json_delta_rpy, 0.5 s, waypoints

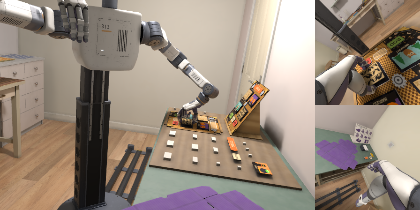R 478 -261 478, 0 0 -100, 100 0 0, 96, tips 15 -12 123, 21 106 124, 4 106 125, -13 107 122, -28 104 102. L 132 477 35, -1 1 -100, 63 78 0, 58, tips 15 -11 124, 24 -84 125, 6 -84 125, -10 -40 64, -21 -40 58. Base. Camera 1285 -484 517, -81 52 -26, 52 85 10

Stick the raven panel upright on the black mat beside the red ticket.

{"right": {"position": {"x": -0.1, "y": -0.1, "z": 0.0}, "thumb": {"thumb_x": 0.0, "thumb_y": 0.1, "thumb_z": 0.0}}, "left": {"position": {"x": 0.9, "y": 0.3, "z": -3.3}, "rotation": {"roll": -0.3, "pitch": -0.6, "yaw": -0.5}, "grip": 0.65, "thumb": {"thumb_x": 0.0, "thumb_y": 3.0, "thumb_z": 0.0}, "index": {"index_x": 0.0, "index_y": -3.0, "index_z": 0.0}, "middle": {"middle_x": 0.0, "middle_y": -3.0, "middle_z": 0.0}, "ring": {"ring_x": -0.1, "ring_y": 0.0, "ring_z": -0.1}, "little": {"little_x": 0.4, "little_y": -0.1, "little_z": -0.1}}}
